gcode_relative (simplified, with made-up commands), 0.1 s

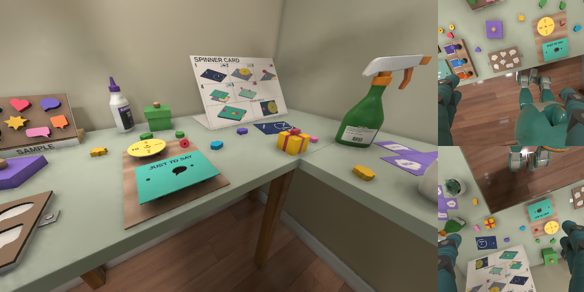R 340 -149 423, 0 0 -100, 0 100 0, 126, tips 0 -75 146, 12 74 147, -12 74 147. L 369 238 423, 0 0 -100, 0 -100 0, 126, tips 0 75 145, 12 -74 147, -12 -74 147. Base. Head -13 29. Camera 183 -20 189, 86 -19 -48, -22 -98 0

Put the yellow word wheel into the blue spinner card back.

T1 G91 G1 X3.5 Y5.2 Z-6.7 A0.0 B0.0 C1.0 S113.4
T1 M100 (thumb) 0.0 9.0 0.0
T1 M100 (index) 0.0 -8.0 0.0
T1 M100 (middle) 0.0 -8.0 0.0
